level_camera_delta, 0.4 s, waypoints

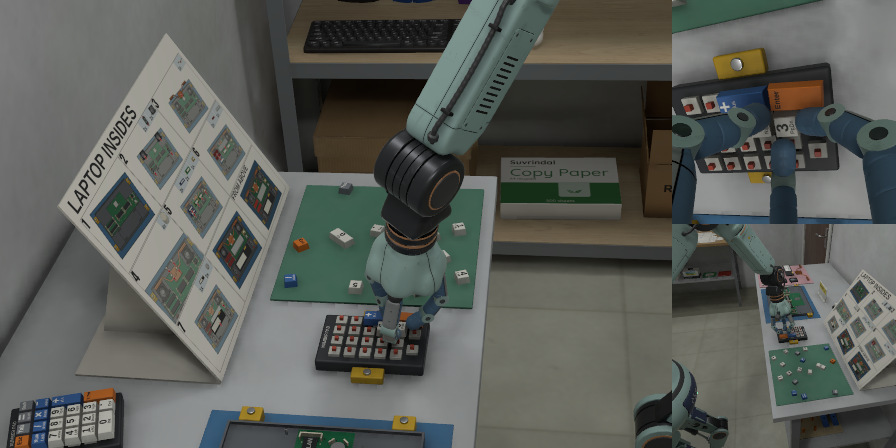R 1 917 1045, -13 98 17, 63 21 -75, 19, tips 0 -19 146, 13 10 146, -15 8 146. Base. Camera 960, -5 59 81, 100 8 0

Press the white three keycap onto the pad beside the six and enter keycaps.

R500490500499500499495t500505500i499497501m502499501 B500500500
